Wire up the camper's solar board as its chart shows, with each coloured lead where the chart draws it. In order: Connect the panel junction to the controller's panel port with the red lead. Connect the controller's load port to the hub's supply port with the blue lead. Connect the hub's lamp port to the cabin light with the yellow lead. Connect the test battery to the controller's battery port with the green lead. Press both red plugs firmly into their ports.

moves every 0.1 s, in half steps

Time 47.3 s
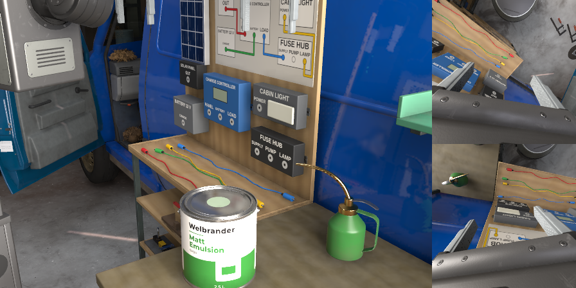C519 R529526523500600500418500558110e502444467 L439526599500600500418500557110e375430592

R500500500500500500460 L500500500500500500460
R493504496503496500460 L493504505500492500460
R483514492510490501460 L482514511501478501460
R470524489518484500460 L469524520501462501460e487508539
R461532484523480502460 L458530527501448501460e480514555
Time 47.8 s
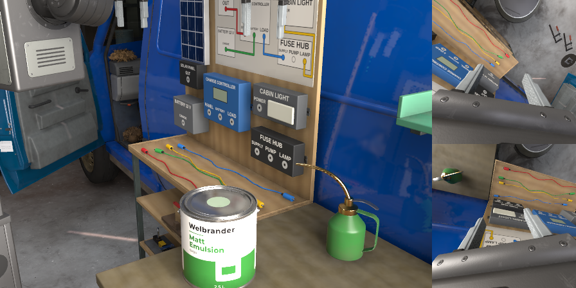C519 R525529521500600508414495551067e503448459 L435529602499600501409499542069e374431595

R451540483527474503466 L449536533501440501464e476516559
R444550485531470504500 L445540537503434503500e476520557
R440560492533466505500 L446542540503430503500e475528567
R439568499533466508500e516628425 L444544539503428503500e473530567
R441574512529464510500e514616454 L446544540506430503500e475526558
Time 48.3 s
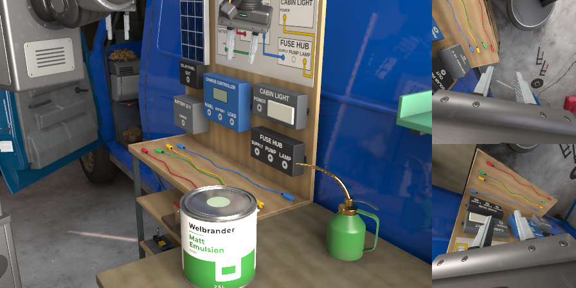C519 R511543519490594533405481523040e507475436 L422539611497600502401497484040e368437611

R443576524523464510500 L444546541506430503500e476524548
R445576531516466509500 L444544541507430501500e474534557
R447574533512466508500e530596521 L446546540508428500500e470540561
R448572534507466507500e535630539 L447544538508430500500
R448572537506466505500e536644556 L450546535508430500500
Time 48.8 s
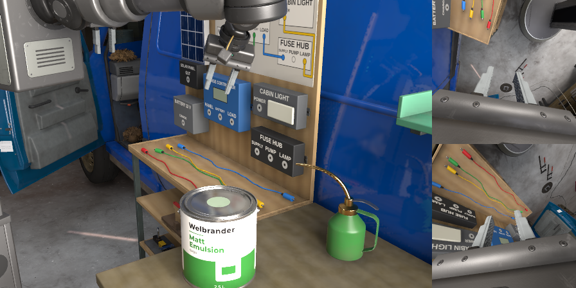C519 R497562527472588539404473491040e513501437 L409551621495600505428500430040e361445625

R448570537501466501500e531626570 L456544531511430499500e483540543
R447568536499462499500e527596581 L459546528513430498500e487548545
R446566540497460495500e527570593 L465546528514430496500
R447566544495460490500e524558602 L469546526517430496500
R450564547494458486500e524542615 L473546521517432496500
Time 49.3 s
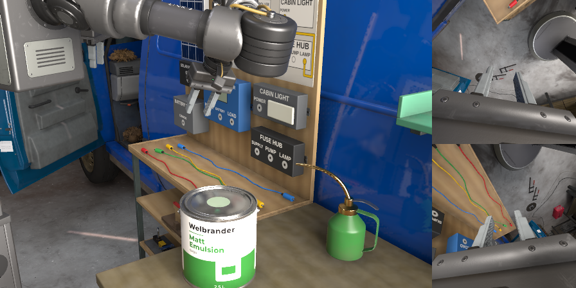C519 R484579537464590526412476460040e520525458 L400562628492599513481511403040e359455634

R457564548491458484500e523520625 L477544517518432495500
R467560546489458479500e520496631 L480546514518432495500
R471556544489456474500e515482637 L480546514519432493500e520556523
R478548539487458472500e506474637 L478546515521434492500e517560523
R482542538487460470500e497468639 L478546515522434490500
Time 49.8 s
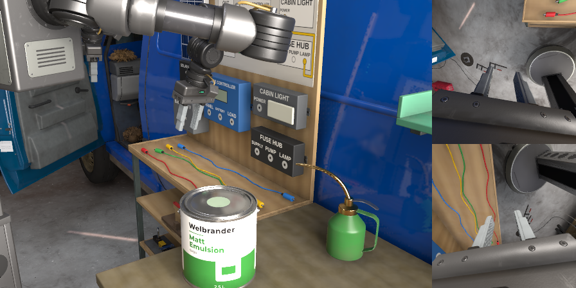C519 R477593548477597506428487432040e524525491 L395574632487596523538526411040e363466638

R488538535488462468500e488462634 L481546515523434489500
R496534531487462467500e477456637 L484544512523434486500
R503530530488464465500e465456635 L484544509523434486500
R507524531489466464500e455454631 L482546511525436484500
R510518531489466464500e446456623 L482546514526436483500
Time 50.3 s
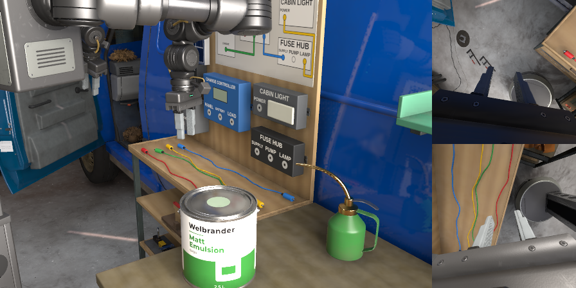C519 R477601557506600493451497413040e518515524 L390585635482592534581533452040e370476639

R516514530488466462500e439458617 L482544514526436480500
R519510530489466461500e429462613 L482544511527436479500e534542492
R520510529492468461500e424466606 L482546511528440477500e538542488
R520506529494470462500e418468598 L485544511530440476500
R520504526492472466500e414468587 L485542511528442474500
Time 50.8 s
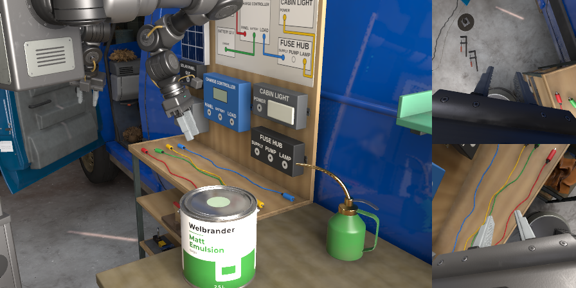C519 R482603564540591491476501403040e501505551 L386597638479587545598519508040e378488637

R518502524494476471500e419474573 L485538511527446476500
R514500520496480475500e424478561 L485532511524454479500
R509500516498486482500e439484545 L489524506519466485500
R509502511496488486500e452494532 L492518503513474488500
R506500505e475498516 L496510502508484494500
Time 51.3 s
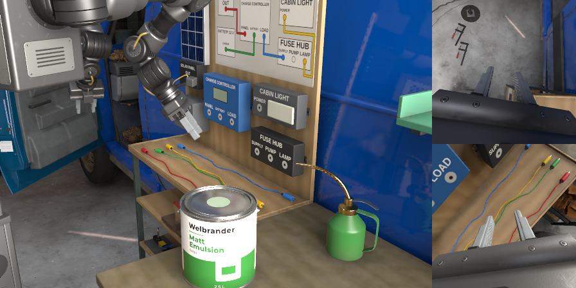C519 R486604568557582495491500400040e484501565 L383603640476582551591501541040e383498636

R501500501500498497500e488498508 L500504500
Re495498503
hold
hold
B500500499
B502500490
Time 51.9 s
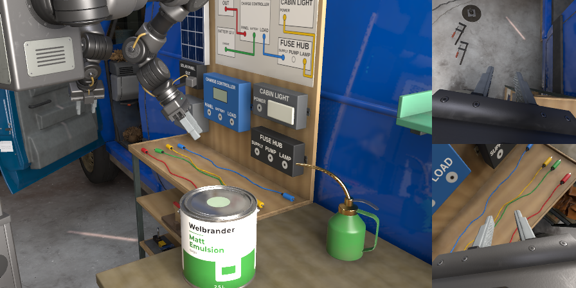C519 R486604569557582495491500400040e482500566 L383604640475582552591500542040e384499635

B505500475
L503500500 B508500457
R507502498 B511499443
L507500498 B513499434
R504502496 B514499429
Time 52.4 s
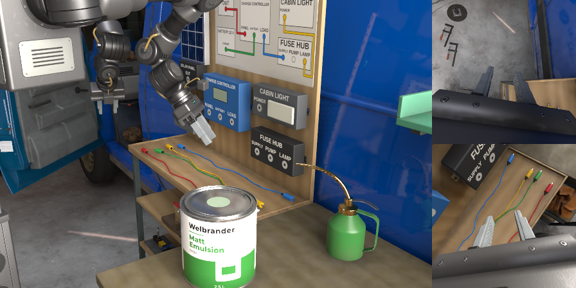C519 R496604553555582486475500403040e493500551 L407604640484582555596500527040e406499635

B514499429
L499498499 B513499431
B511499440
B509499452
R499498501 L497500500 B507500468
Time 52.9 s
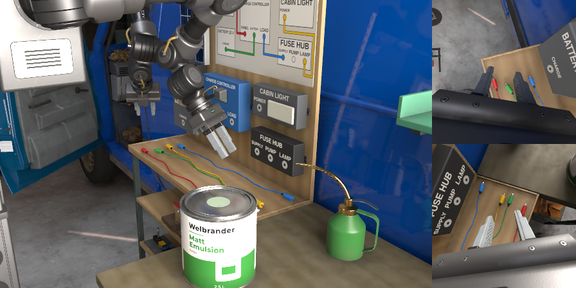C519 R507604527551582474454500411040e503500526 L440604632496582557600501505040e438499627

R497498503 L496500502 B503500485
R497498506 L493500505
hold
R496498502
hold
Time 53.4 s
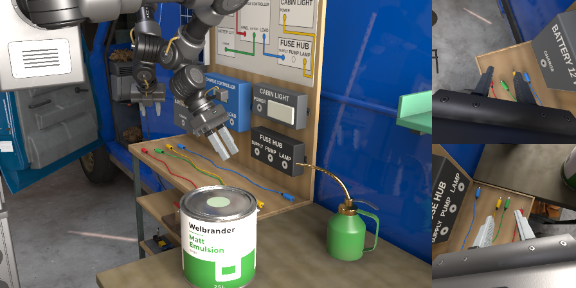C519 R508603525550582473452500412040e504500523 L442604631498582557600500503040e441499626

hold
hold
hold
hold
R484502491503506508485e505488491 L485504490492492500482
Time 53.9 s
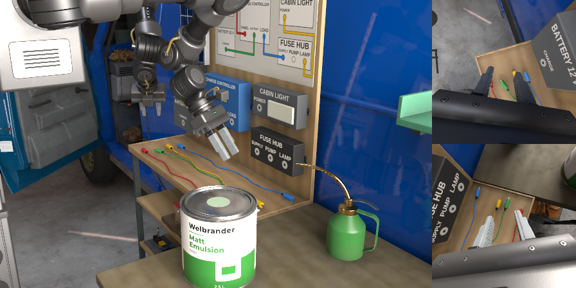C519 R508604525550582473452500412040e504500524 L443604631498582557600500503040e441499626

R469508481505514518500e517488472 L472508478482484502500
R457514467509526526500e527490455 L460514467475474504500
R454520462507536528500e536506438 L454518464472464504500
R472524462505550518500e530514449 L462526471482452502500
R492538464500558506500 L473538482496444502500
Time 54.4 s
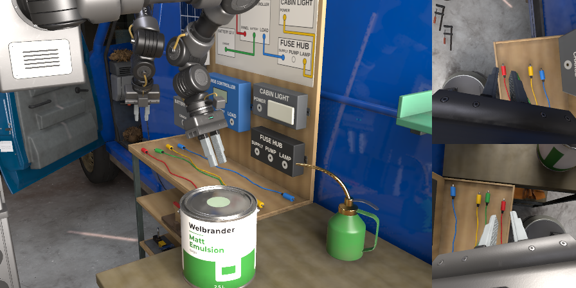C519 R499608517528591468432495427025e510500513 L434608624484590540596505527022e435500635

R514548469491550486500 L488550495517450505500
R520564472480534474500 L495564503530462505500
R519570488482518476500 L502572507529480504500
R515570498489506485500 L506572508517492502500
R511560502 L507560507
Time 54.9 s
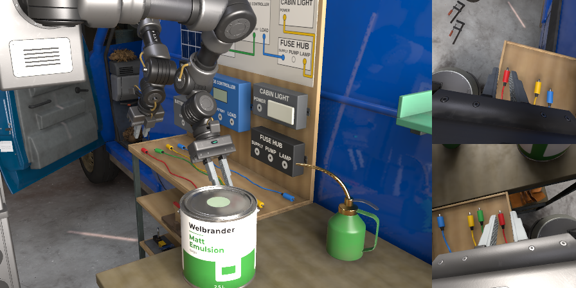C519 R503623512529582451414500448025e505517520 L433623624470582548585500553022e441518625

R507544504 L506544505
R504524501 L504522501
R501510501500500500500
L500500500
R499498501
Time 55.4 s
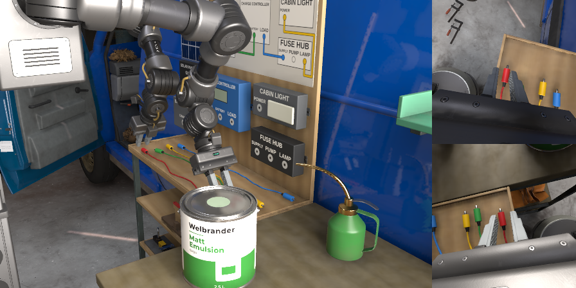C519 R504629513530582451415500448025e504523520 L434629625470582548585500553022e441523623

hold
hold
R506514503 L506512503
R512528505 L510524504501500501500
R512536505 L510528504
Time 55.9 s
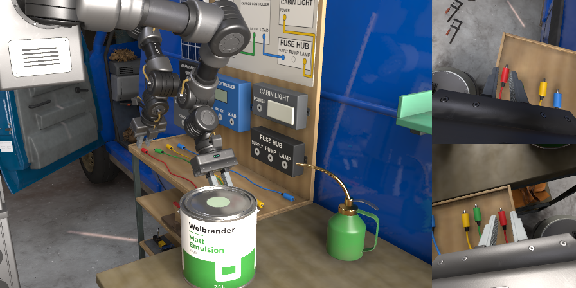C519 R505631513530582451415500448025e503525521 L435631626470582549585500553022e441525622

R509532502 L507522504
R503520500 L509514505
L509508505
L509506505
R500500500 L503510503
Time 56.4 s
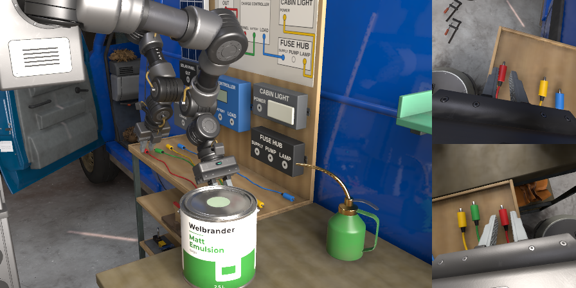C519 R506636513530582451415500448025e502528521 L437635627469582549585500553022e440528621

Le503500497
L500504500
hold
hold
hold
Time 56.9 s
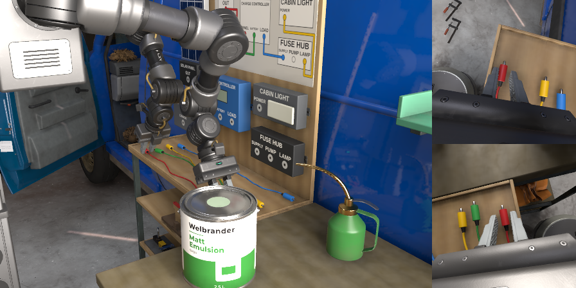C519 R506636514530582451415500448025e502528521 L437636627469582549585500553022e441528620

R500500500500500500475 L500500500500500500478
hold
hold
hold
hold
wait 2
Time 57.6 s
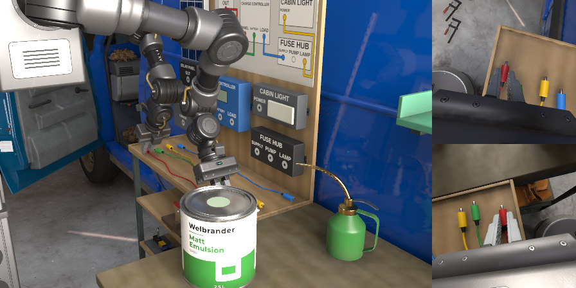C519 R506636514530582451415500448012e502528521 L437636627469582549585500553013e441529620

hold
R494476497 L496478496
R487450496501498499500 L490452494499504499500
R479422500504490498500 L484422491500510497500
R469408505507482498500 L478406486498518496500
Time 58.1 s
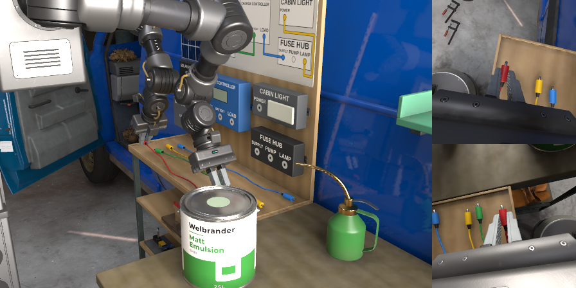C519 R503625514533583454417502444012e505522520 L435625625473582550587499549013e441522623

R458406517511470497500e494416527 L476404484498530493500e506416511
R451418528514460496500e472416553 L478414483498542490500e508422500
R449434551515454495500 L487424491498548490500e514420478
R453450571515452495500 L499430499497548489500e510424477
R457464593517452496500 L509434508497548489500e500428494
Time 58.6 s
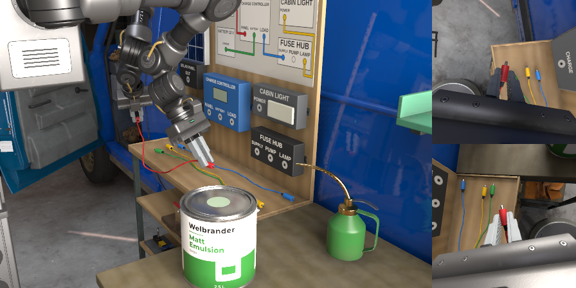C519 R492608525548585480442513419012e498504531 L432605623500585553599491514013e443501622

R459470609517452496500 L518434513497548489500e488438511
R463474623517452496500 L525432520498548487500e478438528
R462480630517452496500 L528434522498548487500e466438544
R464484631518454495500 L530438524497548489500e448442564
R466484631518454495500 L534442525497548489500e428446583
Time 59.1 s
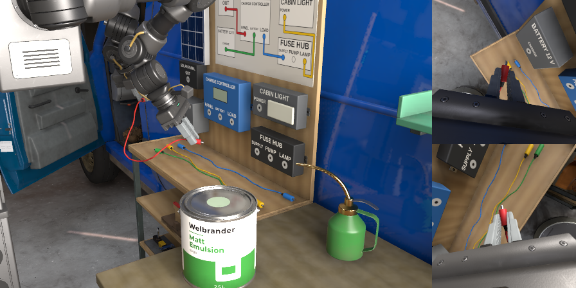C519 R483602556553584513479527406012e486499543 L438589628529585545595482473013e437485630

R469486633520452496500e489502509 L538448523497548489500e398464618
R474488632520452496500 L539452522497550489500e361492644
R477492625518452498500e526520480 L541462523495548488500e328526654
R481492617517452496500e549542460 L542472524496548486500e303566646
R491494607517454496500e569562438 L544482526496546486500e299598621
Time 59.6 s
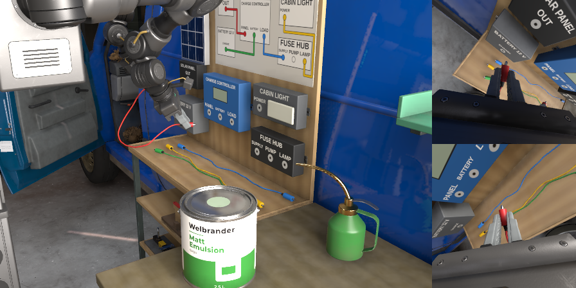C519 R476600587544578544519540410012e488502541 L449579633552582525574472439013e403485663

R500496599518456498500e564548434 L548490527498546487500
R517496593517460496500e551522446 L556494531497542489500
R529496590515464498500e534504458 L566496534498538490500
R537496573513474498500e527498473 L561498533497528492500
R540496552508484500500 L553500528497516495500
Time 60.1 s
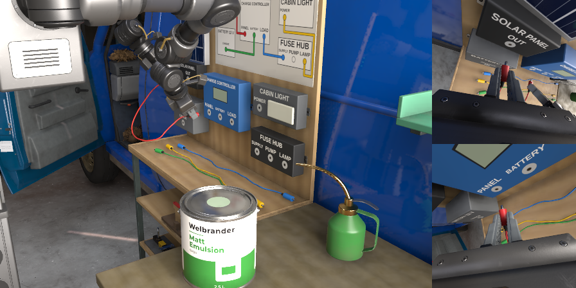C519 R481599609530571564544549425012e498508531 L462578642563577507550466420013e373501675

R531500525 L532502518
L516500506500502500500
L503500500
hold
hold
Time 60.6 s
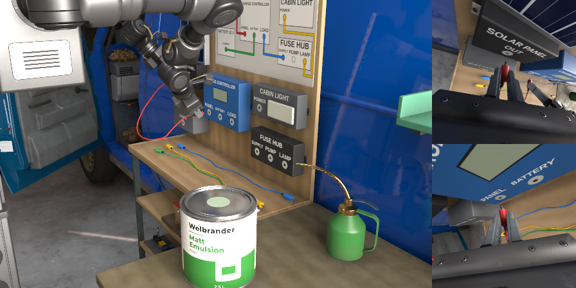C519 R484599611529571565545550426012e500508530 L465578643563577506549466420013e374502675

hold
R506500503501500499500 L504500504
R510500504503502497500 L507498507
R512498505 L509498508
R510500504 L510498506
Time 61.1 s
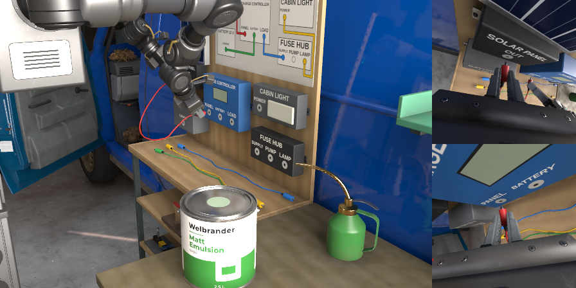C519 R486599612530569565545550426012e500509529 L467578645563577505549466420013e374502675

R509500505 L509500505
R509500505e504510493 L509500505
R510500506e506514490 L509500505
R512500505e508516488 L512498505
R513500506501500499500e505508494 L512500505501500499500
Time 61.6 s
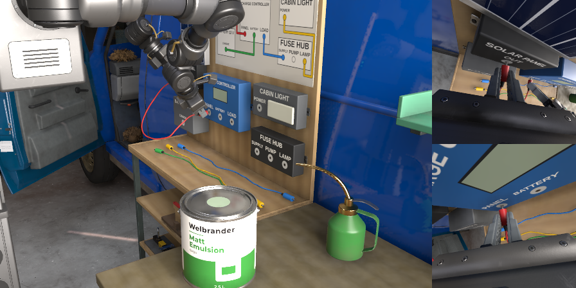C519 R488599613530570565545550426012e501511528 L469578646563577505549466420013e375502675

R519500509e503504497 L516500509
R526500513501502496500e500502500 L525500514501498496500
R534500516 L531502519
R542500522504504496500 L538502526503496494500
R548500527505506494500 L544504529
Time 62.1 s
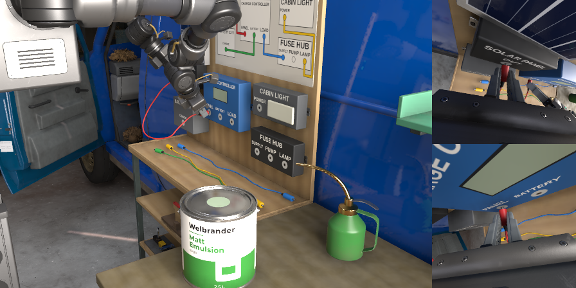C519 R488599613529570565546549426012e501512527 L470578646563577505548466420013e377502674

R550502525 L546504530504496493500
L544504529
hold
hold
hold
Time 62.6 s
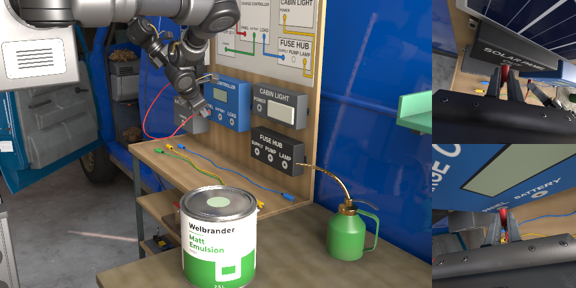C519 R489599613530570565546549426012e501512527 L470578647564577505548466419013e377503674

R552502525 L547504528
R554502527 L550504531504494493500
R555502528
L547504531
hold
hold
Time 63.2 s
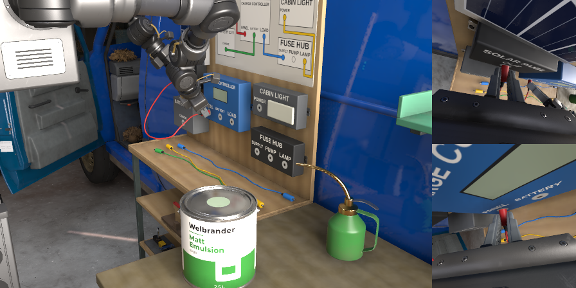C519 R489599614529570565546549426012e501512527 L471578647563577505548466419013e378503674

hold
R535502518504506496500 L532504521503496494500
R522500511503506497500 L519502512501496496500
R507500504501504499500 L507502504501498499500
R499500499503502500500 L497502497500498500500
R497500497 L496502496
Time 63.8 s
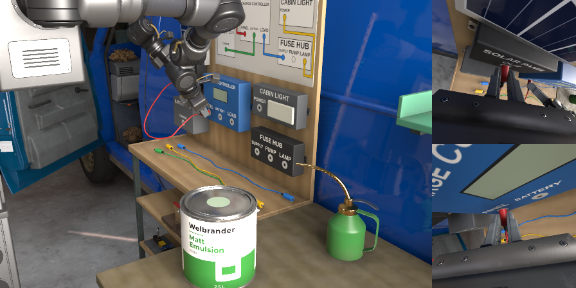C519 R489599614529570565545549426012e502512527 L471578647564577506549466420013e377502675

L497502495500500500500
R497500497 L496502496
hold
hold
L499498499500500500500 B500500500
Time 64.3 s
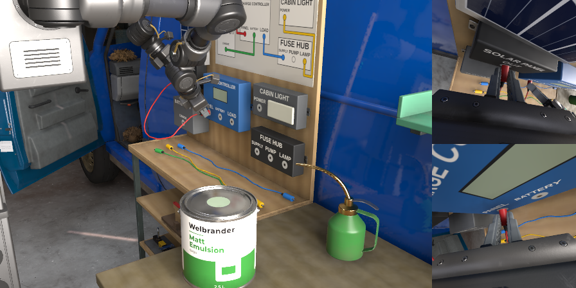C519 R489599614530569565545550426012e501512527 L471578647564577506549466420013e376503675

hold
hold
hold
R496500499499500499515 L497500497500500500514
R494500497 L496500496
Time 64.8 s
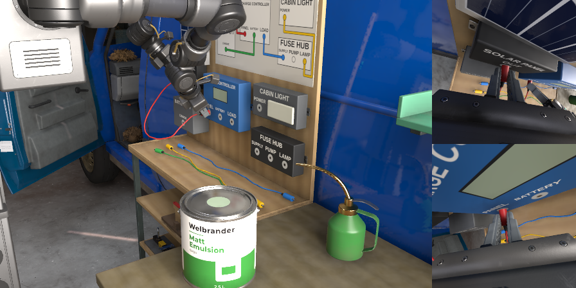C519 R489599614530570565545550426017e501512527 L471578647564577506549466420018e376503675

L493500496499500501500
hold
hold
hold
hold
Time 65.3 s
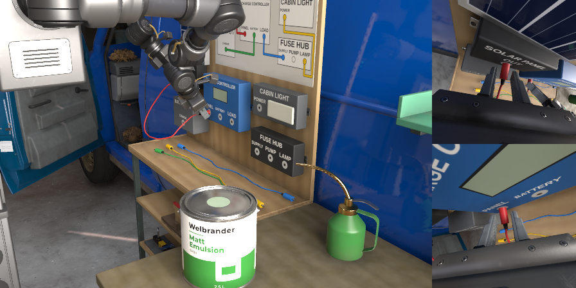C519 R489599614530570565545549426027e501512527 L470578646564577506549465420027e376503675

R495486482500500500522 L483484495500500503520
R489472461500502500500 L461470492499498504500
R490464433497504497500 L431462484498492511500
R493470411494508495500e520466478 L409470475497486521500
R506486391490514491500 L398490468493480534500
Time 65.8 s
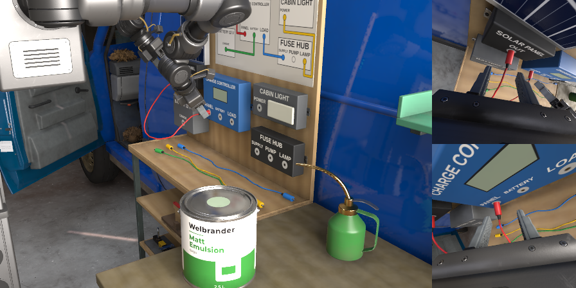C519 R487593602533570563544547424049e505507523 L458572644557582507555468423047e371496675

R520508378487518488500 L393516464491474543500e542448486
R535528376484520485500 L397536465491470546500e557458484
R543540377482522484500 L403548464493470547500e572472479
R549546382482524484500e486526519 L409560464494468546500
R551546385482524484500e483528522 L414570464497468546500
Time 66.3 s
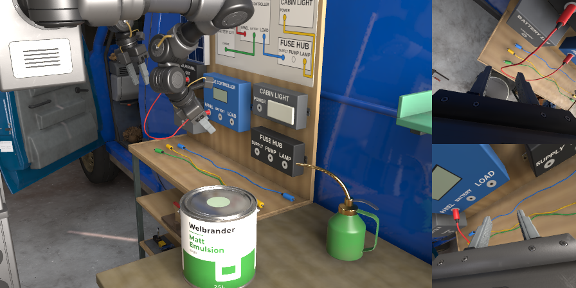C519 R494599572550572547535533412049e505509522 L433580635522597511580488441047e384488671

R560548387482522484500e482514527 L421584465501466544500
R566548390482522484500e488522516 L431598466505464542500
R576546394482522484500e498530496 L447610469511464536500
R581548398482522484500e514542475 L467618474514466529500
R587548403484522485500e518540462 L500618479521468516500
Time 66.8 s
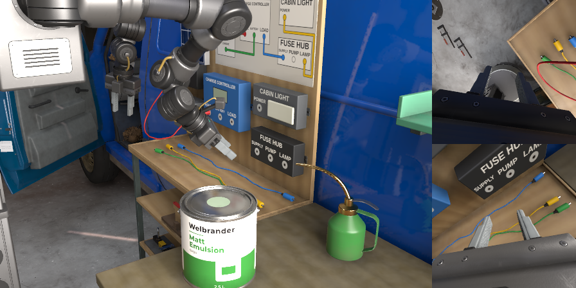C519 R511610546566570526522516404049e504515522 L418605628486597518593519468047e409504661

R590550411485520487500e525542442 L533614481527468503500
R594550428487518488500e534544423 L571592486530472487500e587574411
R597554439487516488500e536550406 L597574490533478475500e588550404
R591550461490512491500e526544414 L607548497529484470500e573530412
R582546480493510493500e517536432 L599530500527490470500e555526426
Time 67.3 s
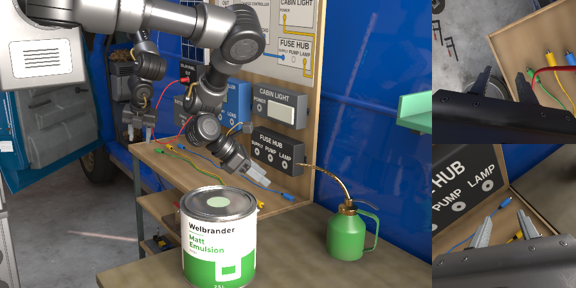C519 R533624528576565507508503400049e512526503 L435627625489592538599514494047e430521640

R564534498496506496500e509524454 L577516501520494475500e535522448
R543522506e505518470 L554510503514498481500e520514462
R520508507 L529504504508498488500
L511500502503500494500
R501500501501500499500
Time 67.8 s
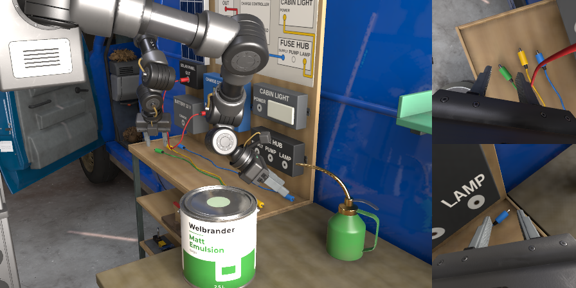C519 R544629528577564504505500400049e513530496 L447630625500588547600500499047e436525632

hold
R499500501
hold
R504506504 L501506501
R516516512e497512497 L507518504
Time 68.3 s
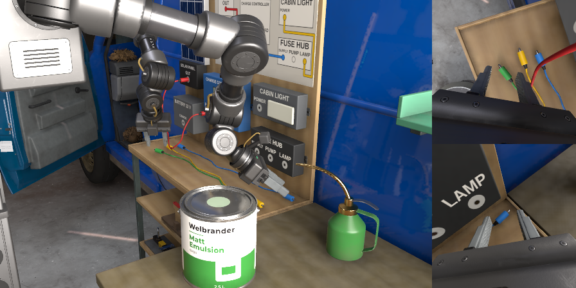C519 R544629528577563504505501400049e513531497 L447630625501588547600500498047e435525632

R524528516e497522489 L507530507
R523534513e494526492 L507536507
R506528503e494522495 L499528499
R478514489500498500500 L487514491
R462502477 L478502486
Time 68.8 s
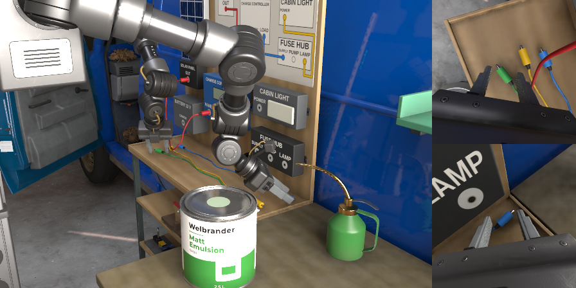C519 R546636530577563504505500400049e511536495 L448636625501588547600500498047e435530631

R457498473 L475500486
R460498475 L479498487500498500500
R460500475 L481500488
R468492482500506503500 L488490495500502500500
R482476490500516508500e497516479 L502474507503508500500
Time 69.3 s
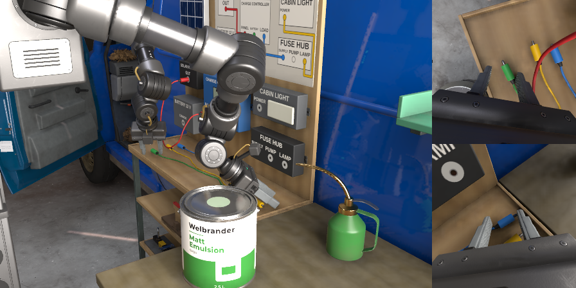C519 R536635524577564503504500400049e511540489 L443636622501588547600500498047e435531630

R494466497502528515500e498510490 L515464522506514500500
R500470500504538520500e496502510 L529470534508518500500
R500484500504544522500e499488531 L536482540511522499500
R500492503503546524500e500472548 L542488543511524499500
R499496504504544522500e500464551 L539494543510524498500
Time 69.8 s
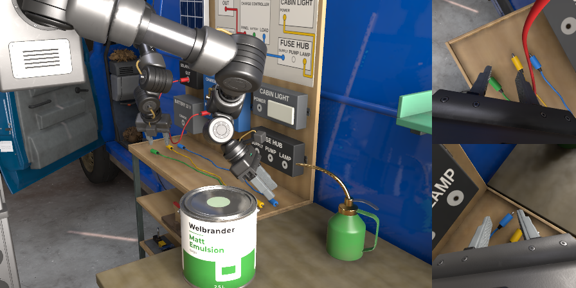C519 R536629524563576484473502404049e511538492 L450630630509585553598500482047e435525632

R497496503504538520500e501466538 L535496539508520497500
R497498503502526515500 L523498526507514498500e494500510
R499498501500514508500 L512498511e495504506
R500500500
hold
